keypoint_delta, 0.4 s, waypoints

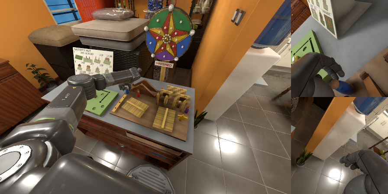R 504 147 145, 0 100 0, 50 0 87, 96, tips 15 -12 123, 21 106 124, 4 106 125, -13 107 122, -28 104 102. L -162 555 600, 0 100 0, 88 0 -47, 38, tips 15 -21 124, 24 -73 125, 6 -73 125, -10 -40 66, -21 -39 60. Base. Head 20 46. Camera 608, 0 73 68, 100 1 0

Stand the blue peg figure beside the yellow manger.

R500500500 L501500500489500506509500495t500494500i500506500m500507500r500500500l500500500 E500500
